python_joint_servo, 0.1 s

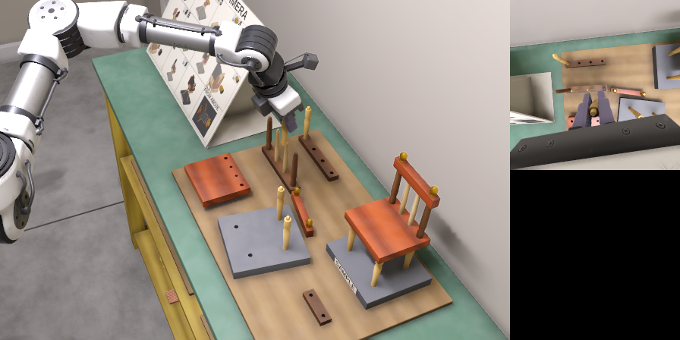R joints -61 107 88 101 -91 -74 -49, 818 93 196, 37 6 -93, 13 -99 -1, 13. Torso joints 614. Base. Camera 323 -761 1020, 32 64 -70, 90 -43 2
arm.servo_j([-1.069, 1.875, 1.543, 1.759, -1.581, -1.290, -0.864])
arm.gripper.move(0.013)
torso.move(0.614)
base.move(0.000, 0.000, 0.000)

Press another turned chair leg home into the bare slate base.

arm.servo_j([-1.138, 1.890, 1.523, 1.964, -1.564, -1.274, -0.975])
arm.gripper.move(0.000)
torso.move(0.615)
